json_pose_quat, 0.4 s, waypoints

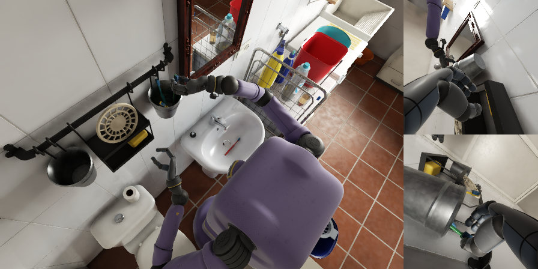R 575 -24 1515, 99 16 -7, -14 96 24, 24, tips 16 20 105, 26 60 106, 7 60 106. L 479 193 1311, 94 25 22, -14 89 -44, 26, tips 17 -19 106, 26 -61 106, 7 -61 106. Camera 153 354 2173, 27 -37 -89, -73 -68 7
{"right": {"position": [0.575, -0.024, 1.515], "rotation": [0.670, 0.031, 0.729, 0.137], "gripper": 0.024, "thumb": [0.016, 0.020, 0.105], "index": [0.026, 0.060, 0.106], "middle": [0.007, 0.060, 0.106]}, "left": {"position": [0.479, 0.193, 1.311], "rotation": [0.776, -0.225, 0.584, -0.082], "gripper": 0.026, "thumb": [0.017, -0.019, 0.106], "index": [0.026, -0.061, 0.106], "middle": [0.007, -0.061, 0.106]}}

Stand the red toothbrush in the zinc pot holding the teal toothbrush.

{"right": {"position": [0.569, -0.024, 1.515], "gripper": 0.026, "thumb": [0.017, 0.020, 0.105], "index": [0.026, 0.061, 0.106], "middle": [0.007, 0.061, 0.106]}, "left": {"thumb": [0.017, -0.020, 0.106]}}
